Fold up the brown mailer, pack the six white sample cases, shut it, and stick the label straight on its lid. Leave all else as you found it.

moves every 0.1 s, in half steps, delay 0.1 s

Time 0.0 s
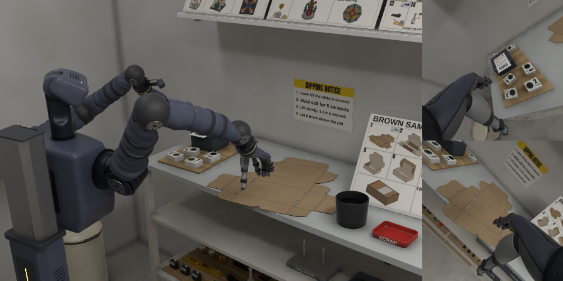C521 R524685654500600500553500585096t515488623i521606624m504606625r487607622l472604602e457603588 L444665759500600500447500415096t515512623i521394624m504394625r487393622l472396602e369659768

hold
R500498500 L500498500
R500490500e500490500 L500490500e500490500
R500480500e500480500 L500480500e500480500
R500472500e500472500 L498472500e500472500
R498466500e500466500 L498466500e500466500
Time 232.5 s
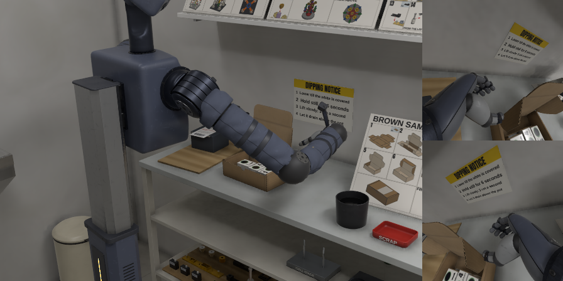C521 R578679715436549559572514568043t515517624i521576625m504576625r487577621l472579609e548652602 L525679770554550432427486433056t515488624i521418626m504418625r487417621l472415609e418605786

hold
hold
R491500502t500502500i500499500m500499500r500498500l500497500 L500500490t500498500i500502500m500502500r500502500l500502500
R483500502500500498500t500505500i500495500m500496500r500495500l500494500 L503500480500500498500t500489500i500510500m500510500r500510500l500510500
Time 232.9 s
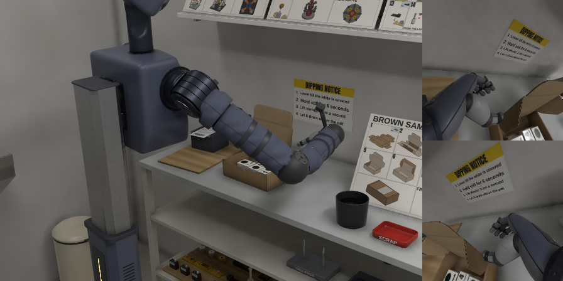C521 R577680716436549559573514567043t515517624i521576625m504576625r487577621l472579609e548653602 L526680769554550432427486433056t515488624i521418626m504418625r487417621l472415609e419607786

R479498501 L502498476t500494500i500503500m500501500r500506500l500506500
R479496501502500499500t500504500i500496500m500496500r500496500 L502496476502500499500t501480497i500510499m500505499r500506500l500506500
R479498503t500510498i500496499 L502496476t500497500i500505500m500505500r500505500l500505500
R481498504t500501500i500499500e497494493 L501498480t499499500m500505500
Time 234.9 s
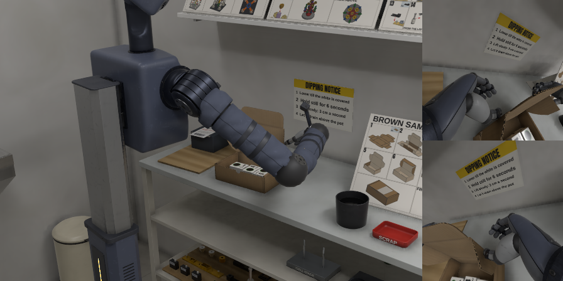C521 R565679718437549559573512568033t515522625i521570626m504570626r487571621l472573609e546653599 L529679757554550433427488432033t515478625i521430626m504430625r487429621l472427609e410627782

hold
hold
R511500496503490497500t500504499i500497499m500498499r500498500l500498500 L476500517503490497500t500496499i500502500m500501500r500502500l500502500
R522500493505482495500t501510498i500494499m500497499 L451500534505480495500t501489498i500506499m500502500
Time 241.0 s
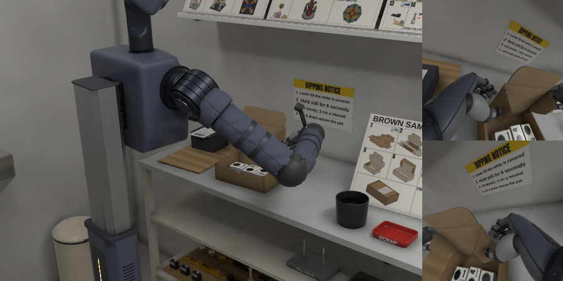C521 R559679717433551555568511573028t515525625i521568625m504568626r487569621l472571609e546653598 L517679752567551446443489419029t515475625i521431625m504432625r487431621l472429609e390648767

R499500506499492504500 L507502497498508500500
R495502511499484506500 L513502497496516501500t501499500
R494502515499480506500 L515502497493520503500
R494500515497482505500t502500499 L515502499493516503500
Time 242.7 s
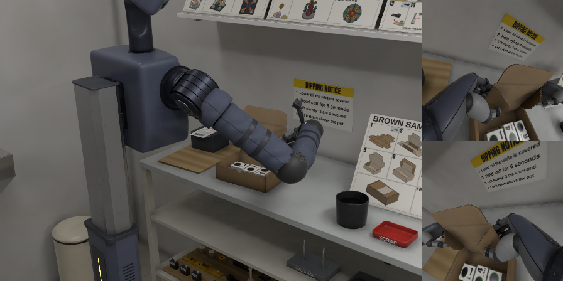C521 R555679723428549549562515577028t515526625i521569625m504569625r487569621l472571609e547653605 L523679749562549439437485423029t515475624i521431625m504432625r487431621l472429609e398647770

R496502509498500501500i500499500m500495500r500495500l500495500 L511500498500500502500i500505500m500505500r500505500l500505500
R498502510m500494500r500495500l500495500 L511500498i500505500m500499500r500505500l501505500e512500503
R498500510m500494500r501500500l500495500 L509500498t501500500i500505500r500505500l501505500e510500502
R496500509m500494500r500501500l500495500 L509500498500498500500i500506500m500498500r500505500l500505500e510502500
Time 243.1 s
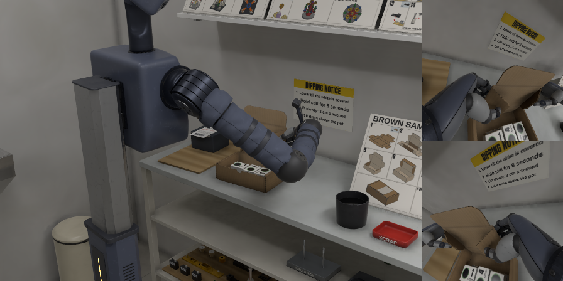C521 R554679725427549548562516577024t515526625i521566626m504563626r487563622l472565609e548653607 L525679748562550439437484424024t514476624i521437626m504436625r487437621l472436609e400647770

R496500509t502518495i500491498m500496498r500498499 L509500496t501491498i500504498m500503499r500501500e511504498
R496500509t504535487i499482494m500493496r500496499 L509500496t503473492i499511495m500508497r501503499e511506498
R496500509t506544478i499477491m501490494r501495498 L511500498498500501500t505460483i499518492m500512496r501505498e511506498
R498500510500500502500t504527486i500485493m501489494r501496499 L511500498t505463482i499520491m500510496r501506498e511504498
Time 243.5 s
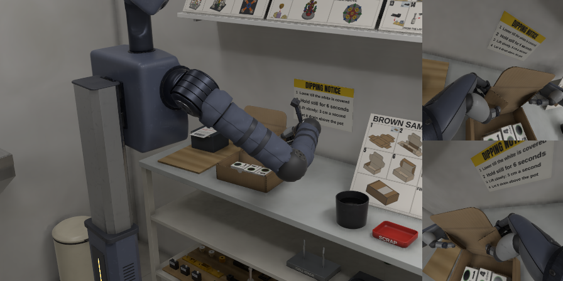C521 R553679727428549548562516577004t516539622i520558624m504559625r487561621l472560609e548654608 L526679748562550440438484423014t515469623i521442624m504438624r487441621l472441609e402648770

Rt503520491i500485495m501488495r500498500l501498500 Lt503475488i499521491m500507498l500502500e506502499
Rt503523488i500483493m500487494 Lt504473485i499524488m501508497r500505498l500503500
Rt504527486i499481492m501486494r500497499l501497499 Lt504472485
Rt504530483i498481490m501486493r500496499 Lt504469484i498525488m501510497l501504500
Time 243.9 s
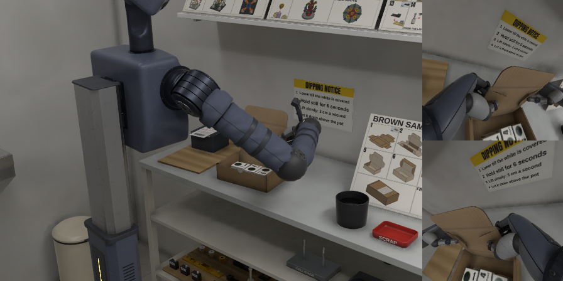C521 R554679727427549548562517577001t515541621i521557624m504558624r488559621l472559609e548654609 L527680749562550439438483423002t515461621i521445624m504444623r488443621l472442609e403648770

Rt503523488i497485493m501490495r500497499l500498500
R500498500500498500500t500509497i494495498m499497499r500499500l500500501
R505498497t500501499i495502500m499502500r500502500l500502500 Lt505467482l501503499
R512500493t501499500i498503500m499503500r500503500l500503500
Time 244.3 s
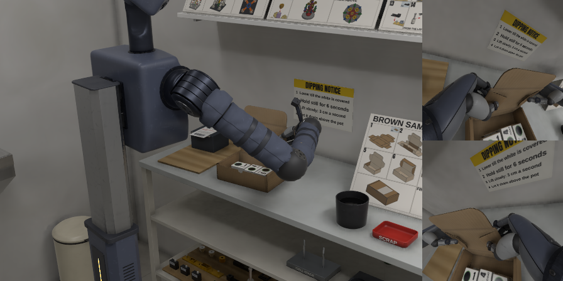C521 R554679727427549548562517577002t515539622i525556624m504557624r488558621l472558609e548654609 L527679748562549439438483423002t515462622i521446624m505445624r487444620l472445610e403648770

R515502487498502500500t501498500i500504500m500504500r500505500l500504500
R518500477496510499500t501497500i500504501m500504500r500505500l500505500
R517498471497518497500t500486501i499514501m500512500r500512501l500511500 Lt503473487i498521490m500507496r501502499l500501500
R520498468499522498500t500480501i500516501m500515500r500512501l499516500 Lt502478491i499517492m500505497r501501500
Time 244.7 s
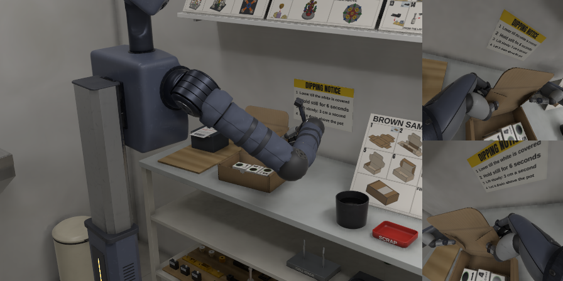C521 R557679725429550549564518575011t515535622i523561624m504562625r488563621l472563609e548653607 L528679748562549439438483423002t516462622i521446625m505445624r488445620l472446609e403648770

R522496468499522498500t500479501i498512500r500510501l500513500
R526498467499524498500t500489501r500505500 Lt501477490r500501500
R531496466499522496500t500499501
R535488463500518490500t500504501i500500501
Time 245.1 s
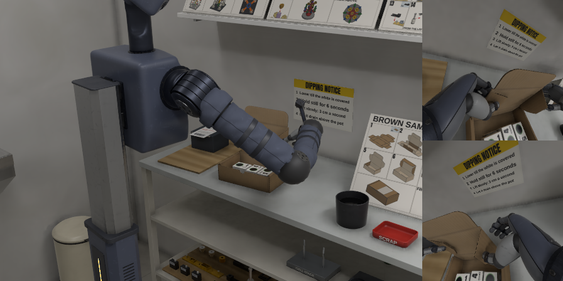C521 R563679718439552560576517562048t515514624i521576625m503577625r488576622l472578609e548651597 L528679748562549439438483423002t516463623i523447625m505445624r488445620l472446609e403648770

R538474462502510482500m501499500
R523442471509494463500t500502500e509464461
R507410481515480444500 Lm500506496r500502499l501500500
R496400489517472436500
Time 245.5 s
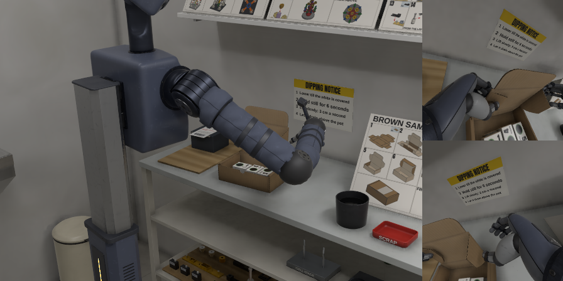C521 R570672711452559565582502558044t515517625i521576626m504576625r488576622l472579609e548646589 L528679748562549439438483423002t516463623i523447625m505445624r488445621l472446609e403648770

R490402500517472436500
R480416524516474440500
R468432548515476444500
R454450575514478450500
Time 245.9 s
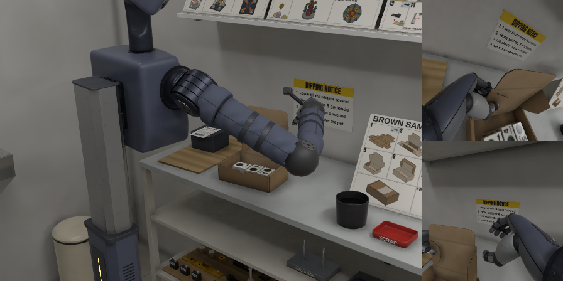C521 R569652711470569566558458570043t515518625i521576626m504576625r488576622l472579609e551639585 L528679748562549439438483423002t516463623i523447625m504445623r488445620l473446609e403648770

R445460594513480454500
R442466599511482455500
R444466598511482455500 Lt500478491l501502499
R445468594512482458500
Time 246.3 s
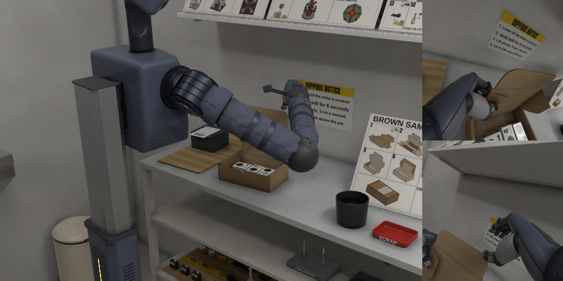C521 R558642730486571569527435571043t515518625i521576626m504576625r488576622l472579609e554643602 L528680748562549439438483423002t516463623i523447625m504445623r488445620l473446609e403648770

R450478583511484462500
R463508551508490475500
R479534518505494489500
R492530500 Lt500475489i496518492m500508496l500500499
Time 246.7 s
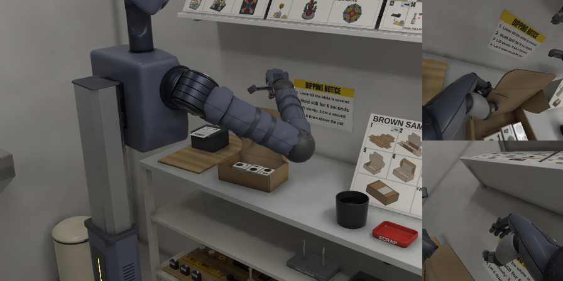C521 R548638748497567574499426568043t515518625i521576626m504576625r488576622l472579609e555644619 L528680748562549439438483423002t516463623i523447624m504446623r488445620l473447609e403648770

hold
R500500500500500500500
Ll500499501
hold
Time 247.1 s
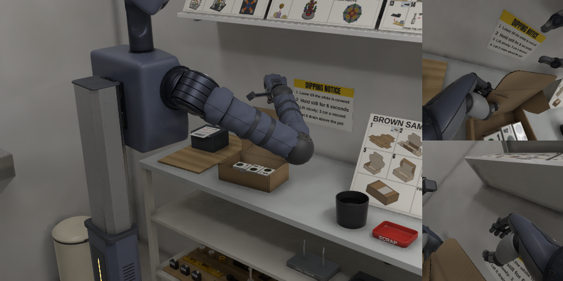C521 R547642748497567574497426567043t515518625i521576626m504576625r488576622l472579609e554645619 L528679748562549439438483423002t515464623i523448625m504446623r488445620l473446608e403648770

hold
R496510489
R494520480500498500500 Ll500501500
R496522483
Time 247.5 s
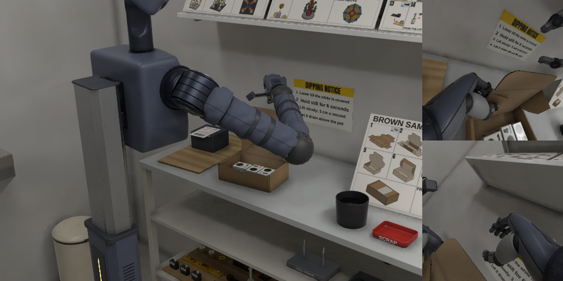C521 R547643747497567574497426567043t515518625i521576626m504576625r488576622l472579609e554646618 L528679748562549439438483423002t515464623i523448625m504446623r488445620l473445609e403648770

R496516489500498500500
R496512493
R497510495 Lm501508496l501502499
R497512495t500498500
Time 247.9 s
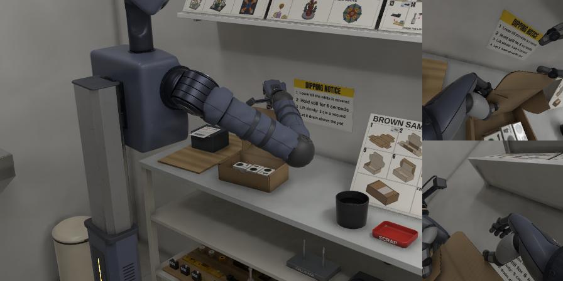C521 R546647745496567574496426567042t515519624i521576626m504576625r488576622l472579609e554646614 L528679748562549439438483423002t515464623i523448625m504446623r488445620l473446609e403648770

R495514495
R494514492t501494501
R490514489t502492501
R489514487t502489501
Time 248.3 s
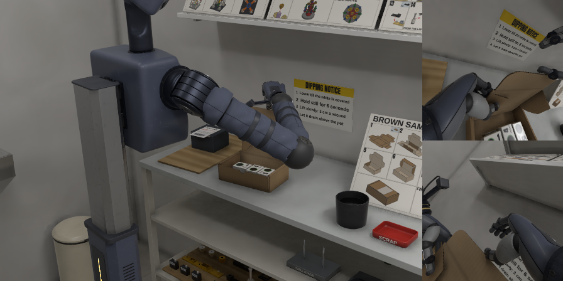C521 R545647743496567574496425567037t514524624i521576626m504576625r488576622l472579609e553647613 L528679748562549439438483423002t515464623i523448625m505446623r488445620l473447609e403648770

R487514485t503487501 Lt502472488i496518491m500509496l501500500
R486516482t503486501 Lt503468485i496520490m500510495r500502499
R484516482t504484501 Lt504464481i496522488m500510494r500503499l501501500
R490516489t504483501 Lt505461479m501511494
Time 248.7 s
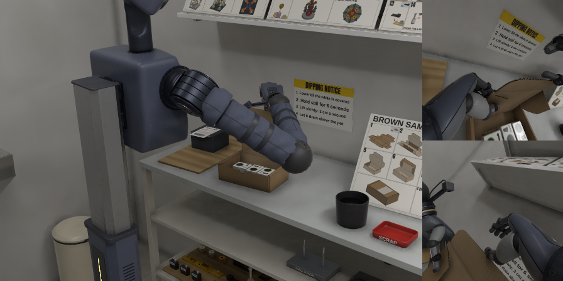C521 R542648739496567575496425566036t513525623i521576626m504576625r488576622l472579609e551649610 L527679747562549439438483423002t515465624i522449624m504447623r488445620l473446609e403648770

Rt504482501 Li498521489
Rt504482501 Lr501503499
Rt503482501
Rt502483500
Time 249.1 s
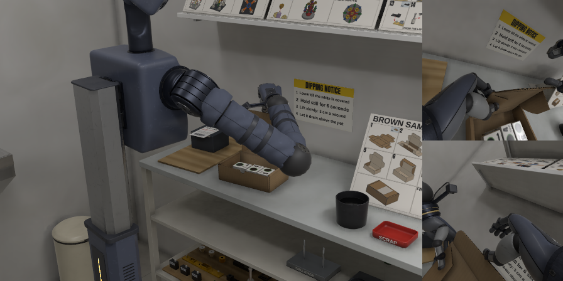C521 R541648738496567574496426567041t516520624i521576626m504576625r488576622l472579609e551650608 L527679747562549439438483423002t514464623i520449625m506447623r488445620l473446609e403648770

hold
Rt499490499
Rt498493500
R502508500t497495500
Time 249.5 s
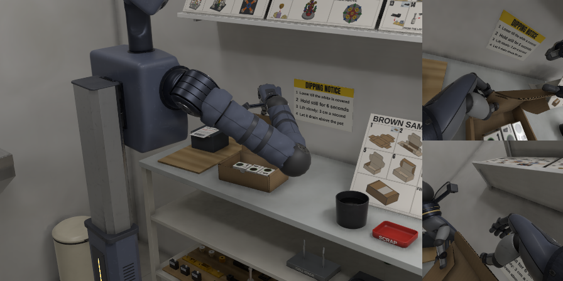C521 R541648738496567574496426567051t518510625i521576626m504576625r488576622l472579609e550650609 L528679747562549439438483423001t514464623i520449625m506447623r488446620l473446609e403648770

Rt497497500
R499510498t497498500
R493516488t497499499
R486524480t498499499
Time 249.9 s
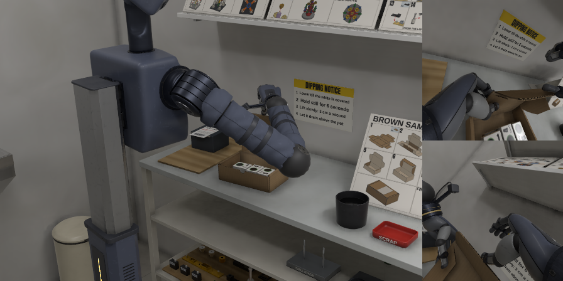C521 R540649737496567574496426567048t515513625i521576626m504576625r488576622l472579609e550651608 L528679748562549439438483423001t514464623i520449625m506447623r488446620l473446609e403648770

R487530478
R488532483t499496500
R493536488
R494536492
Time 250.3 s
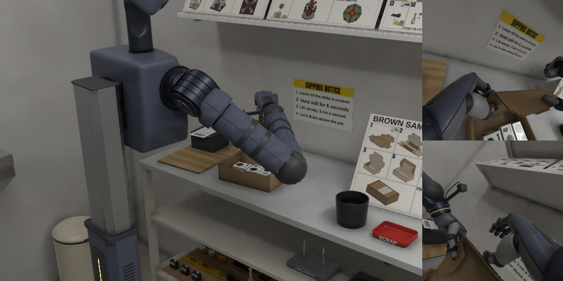C521 R537654733496567574496426567043t514518624i521576626m504576625r488576622l472579609e547653604 L528679747562549439438483423001t514464623i520449625m506447623r488445620l473446609e403648770

R492532500t501494501
R488528506502500500500
R488524509504500501500
R490526508508500502500t503494501
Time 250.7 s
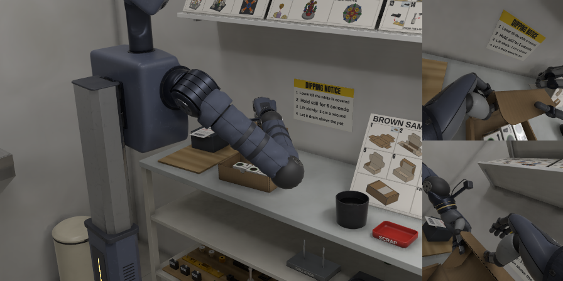C521 R535659733496566575496425566043t513517624i521576626m504576625r488576622l472579609e544656602 L528679748562549439438483423001t514464623i520449625m506447623r488446620l473446609e403648770

R497532505514500501500 Lt507462480i499521489m499511493l500502499
R500532502514500501500
R500522500t503495500
R501512502502500500500t503494500
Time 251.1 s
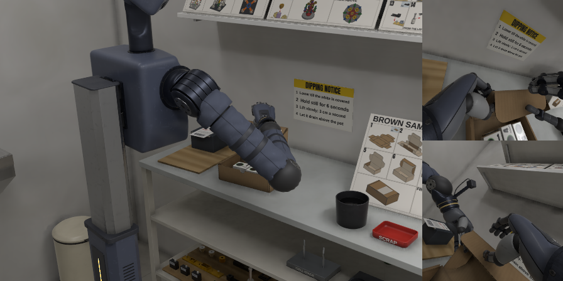C521 R534664734495559581496419559043t514518624i521576626m504576625r488576622l472579609e542658602 L528679748562549439438483423001t515464623i521449625m505447623r488446620l473447609e403648770

hold
hold
hold
R489512487 L492504490515500489500
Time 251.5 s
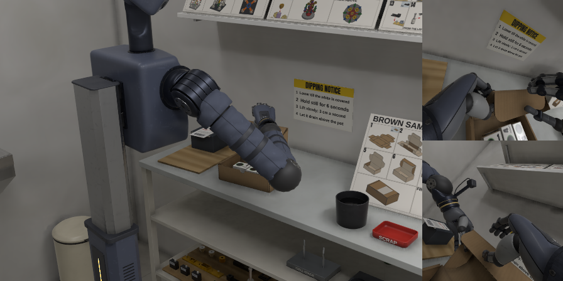C521 R535664734495559581496419558044t516517624i521576626m504576625r488576622l472579609e543658602 L528679748562549439438483423001t515464623i521449625m505447623r488445620l473447609e403648770

R478520472 L483508477528500478500
R473524467t500494501 L478508470533498475500
R475526467t499495501 L478510470535498475500
R480530471 L482514473533500475500
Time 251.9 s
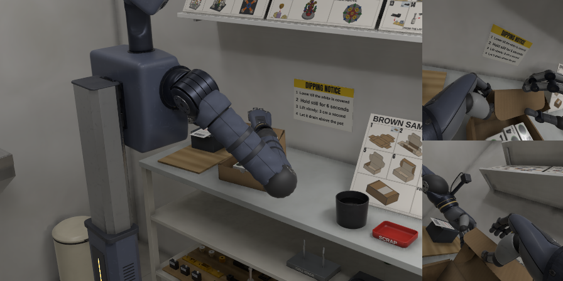C521 R530667728495559581496419559046t517515625i521576626m504576625r488576622l472579609e539660597 L525679744570550450438509422001t515463623i521448625m505447623r488446620l473448608e397656762

R481532475t498497500 L482516473533500475500i498523487m500513492l502500500
R479532475t497498500 L482518473533500475500
R482530473 L483520476530498476500
R490520483t497499500 L489516485520498486500i498523488m504511493
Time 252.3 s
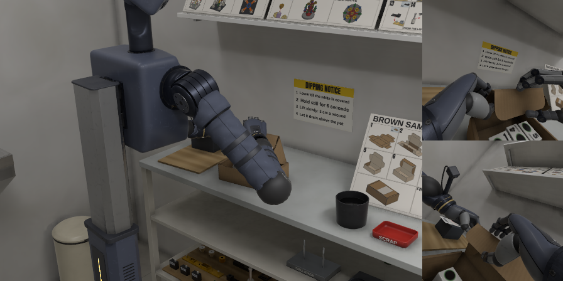C521 R525674722495559581497419559047t516514625i521576626m504576625r488576622l472579609e534662590 L521681739580547462442540429001t515463623i521448625m501447623r488446620l474447609e390668744

Rt498501499i500499499
Rt499508499i500496499m500499500 L502508500500500500500m502512493l499500500
Rt499508499i500495499r500494500l500494500
Lt504464480i498524487m499513492
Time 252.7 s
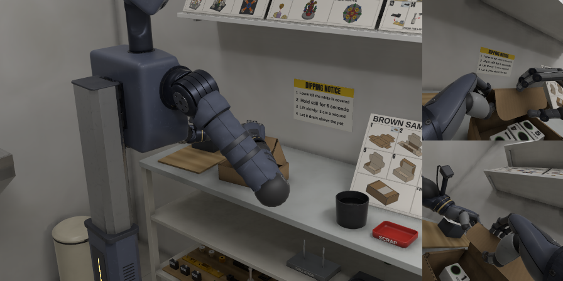C521 R524675720495559581497419559044t516516624i521574625m504577625r488576622l472579609e533662588 L520682738582546465444547431001t516463623i521447625m504447623r488446620l474447609e388672736

R500500502t499507499 L500508498500500500500
R501500496t499508499m500497500r500499500 L497512493507500496500
R499500487t499507499r500499500 L494514488515500489500
R494508482t499505500i500501501m500498500 L490520483522500485500
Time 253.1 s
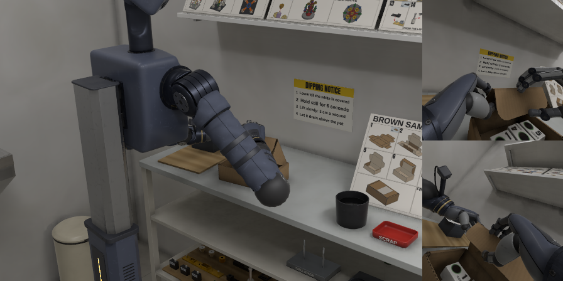C521 R524676719495559581497419559042t517517624i521571625m504577625r487573622l472573609e533662588 L520682738583544467446552433001t516463623i521447625m509447622r488446620l473447609e388673733

R489516479t498503500 L489524479527500482500
R487522478500500500500t497502500i500502501 L488526481527500482500t504465481m496515491
R488520483496500499500m500501500 L490526483524500483500
R491508494484500498500t497502500 L494520490515498489500e513510437
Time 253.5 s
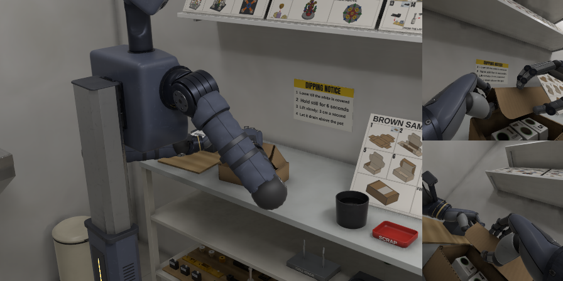C521 R521680714495560580497420560043t519516625i521573626m504575625r487572622l472573609e530661583 L518685734589538475455570445001t516462623i520447626m507447622r488446620l473447609e389679714

R495496503472500497500t497501500i500501500 Lm499514492r500501500e507504469
R498488508466498498500r500499500 L500510500
R498488508466498498500
R498490508466500498500 Lt505466482m503511494r500502499
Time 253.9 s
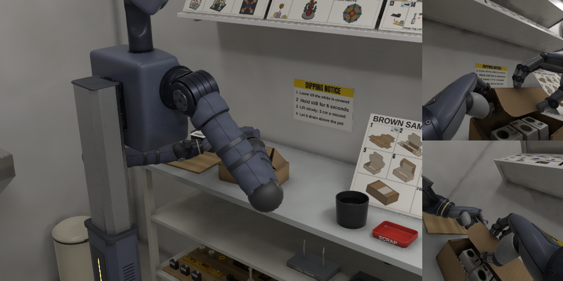C521 R519680714496575566495434575046t519514625i521574626m504577625r487571622l472573609e528663584 L517686733591535477458574448001t515462623i520446626m502447622r488446620l473447609e391680707

R499490506468502497500
R499492504480500497500
Rt496503499 Lt504466482m501513493
hold
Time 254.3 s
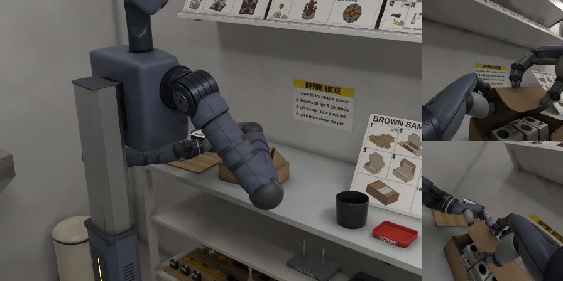C521 R519679714497586551495449586048t519513625i521574626m504577625r487571622l472573609e529666591 L517686733591535477458574448001t516462623i520446626m505446622r488446620l473447609e391680707

R504500501500500500500
Rt496507499i500499499m500498499r500499500
R503498503498500501500t496510499i499497499m500497499
R503494503485500511500t497511499 Lt503466482i498526486
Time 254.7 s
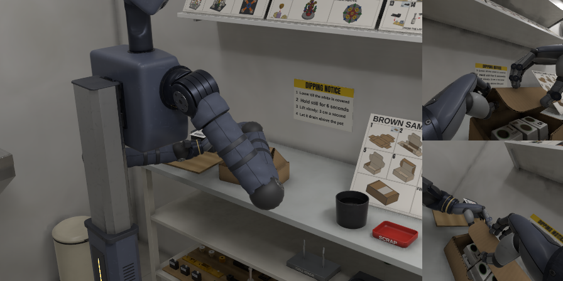C521 R519679714497586550495450586047t519513624i521573625m504578625r487570622l472573609e529665591 L517686733591535477458574448001t516462623i520446626m504446622r488446620l473447609e391680707

R505490505473500520500t497514499i500497500m500496500
R506486508463500526500t497514498
R506486510461500528500t497512499
R504490507476498517500t497509499i500501500m500496499
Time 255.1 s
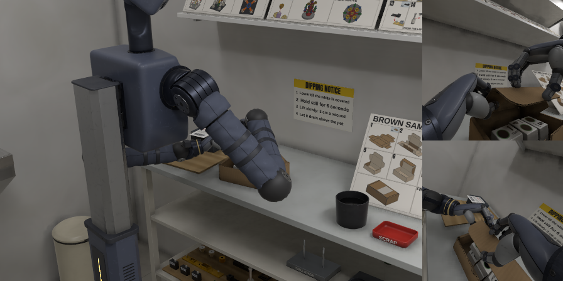C521 R519677713483594530502469595045t519514625i521570625m504579626r487570622l472573609e535663598 L517686733591535477458574448001t516462623i522446626m504446622r488446620l473447609e391680707

Rt497507499i500502500
R501500502498500501500t497506499i500503500m500497499
Rt496505499
Rt496504500m500498500r500501500
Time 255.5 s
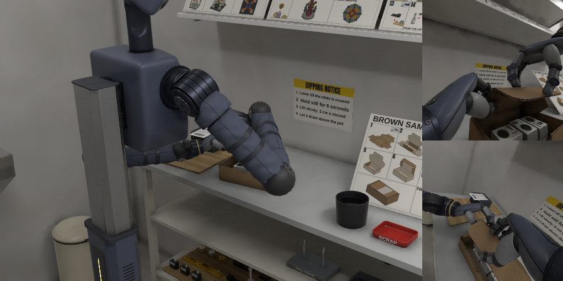C521 R519676713478595523503477597046t519514625i521572625m504578625r487570622l472573609e539662604 L517686733591535477458574448001t516462623i522446626m504446622r488446620l473447609e391680706

R501498502i500501500
R500496502t496503500i500503500m501500500r500503500l500502500
R500492500t497501500i500506501m500502500r500508500l500507500
R500490500t497499499i500507500m500504500r500510500l501508500
R500492500r500508500l500507500
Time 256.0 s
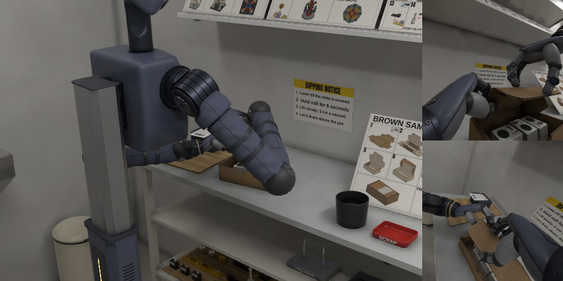C521 R519675713478595523503477597048t518513625i521576625m504578625r487574622l472575609e539662604 L517686733591535477458574448001t516462623i522446626m504446622r488446620l473447609e391680706

Rt497500499i500503500l500505500
R500498500
hold
hold
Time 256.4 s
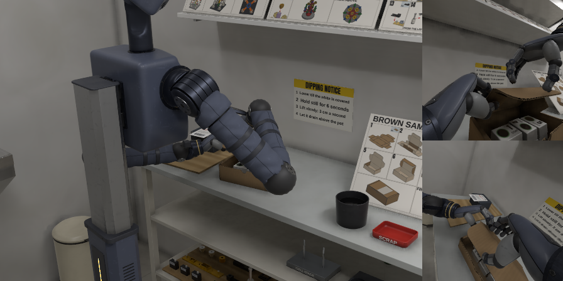C521 R519674713478595523503477597053t515513624i521581625m504581625r487581622l472584609e539661604 L517687733591536477458574448001t516463623i522447626m504447622r488446620l473447609e390680706

Rt500500501
Lt502466482m501513492
hold
R501502502
Lm504512493
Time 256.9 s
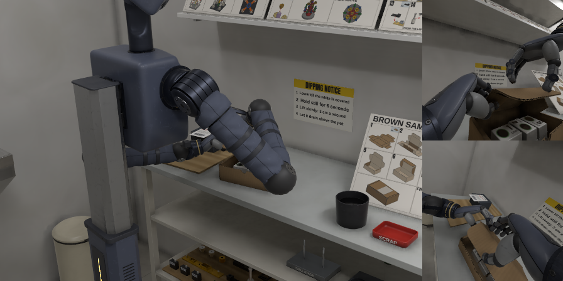C521 R519674713478595523503477597054t514512625i521581626m504581625r487581622l472584609e540661604 L517686733591536477458574448001t515463623i522447625m501447622r488446620l473447609e390680706

hold
R500500500
hold
R500502500501498496500t501508500i500492500m500495500r500495500l500492500 Lm500513492
